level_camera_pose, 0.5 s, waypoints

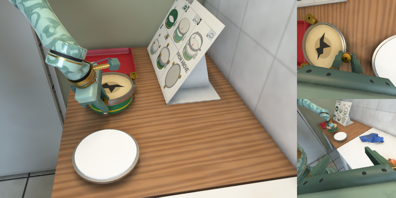R -209 228 -40, 36 47 81, 93 -11 -35, 110. L -129 438 539, 25 91 32, 4 32 -95, 27. Base. Camera 504, 0 62 79, 100 0 0
R448557240536547581593489465110 L468610385525591532504532405027 B500500500

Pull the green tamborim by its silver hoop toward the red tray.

L467611384525591534504534406000
